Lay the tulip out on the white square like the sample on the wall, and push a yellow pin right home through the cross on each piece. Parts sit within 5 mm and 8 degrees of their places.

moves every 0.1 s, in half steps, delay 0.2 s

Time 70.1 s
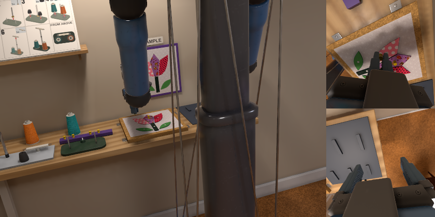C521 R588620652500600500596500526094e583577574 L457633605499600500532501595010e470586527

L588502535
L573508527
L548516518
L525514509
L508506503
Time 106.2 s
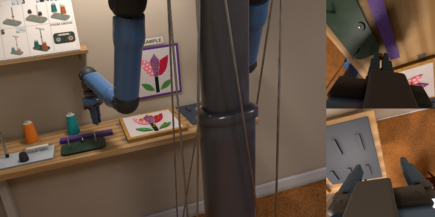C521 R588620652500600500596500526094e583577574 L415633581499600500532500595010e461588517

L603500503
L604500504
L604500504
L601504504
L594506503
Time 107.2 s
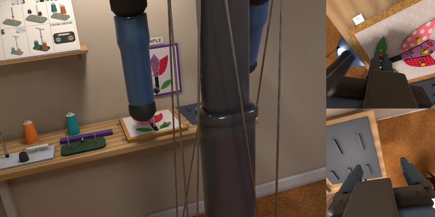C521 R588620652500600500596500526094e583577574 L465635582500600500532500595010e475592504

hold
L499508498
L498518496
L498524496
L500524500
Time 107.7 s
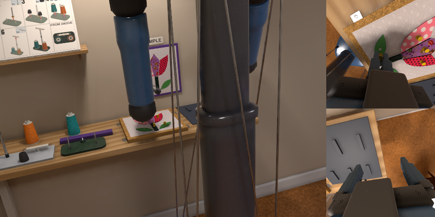C521 R588620652500600500596500526094e583577574 L466637582500600500532500595010e475592504

L500520500
L500512500
L500508500
L500508500
L500510500
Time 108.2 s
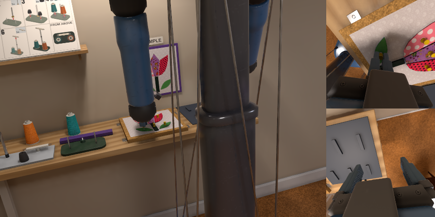C521 R588620652500600500596500526094e583577574 L466642582500600500532500595010e476592503

L500514500
L500518500
L500520500
L500520500
L500524500
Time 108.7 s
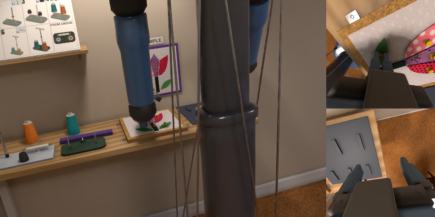C521 R588620652500600500596500526094e583577574 L466644582500600500532500595010e476592503

L500526500
hold
hold
hold
L500508500499500498518
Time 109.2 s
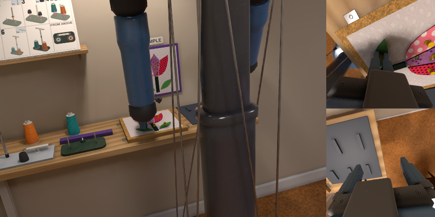C521 R588620652500600500596500526094e583577574 L466646582500600501532499595010e476592503

L500502500
L500500500
L500498500500500500500
L499480498
L501460497
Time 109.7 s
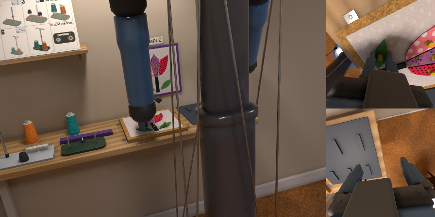C521 R588621653500600500596500526094e583577574 L466646582500600500533500595028e476592503

L501440493
L502428487
L502442478
L503464476
L502482483
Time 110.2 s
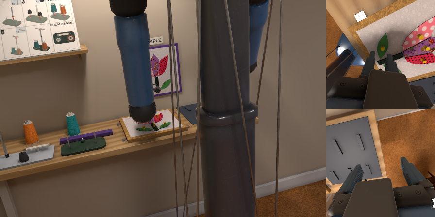C521 R588620652500600500596500526094e583577574 L466632580500600501532499595028e476592503

L501494493
hold
hold
hold
hold
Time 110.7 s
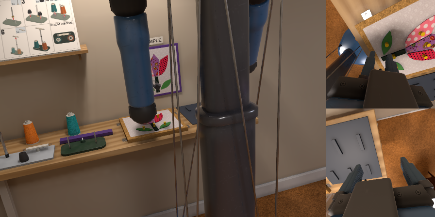C521 R588620652500600500596500526094e583577574 L466629577500600500532500595028e476592501

hold
hold
hold
hold
hold
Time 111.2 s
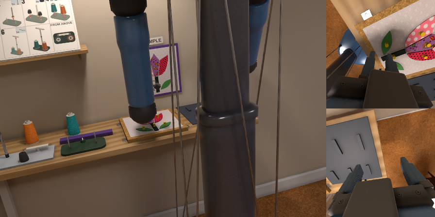C521 R588620652500600500596500526094e583577574 L466629577500600500532500595028e476592501

hold
hold
hold
hold
hold
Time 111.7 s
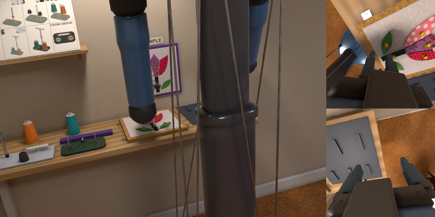C521 R588620652500600500596500526094e583577574 L466629577500600500532500595028e476592501

done
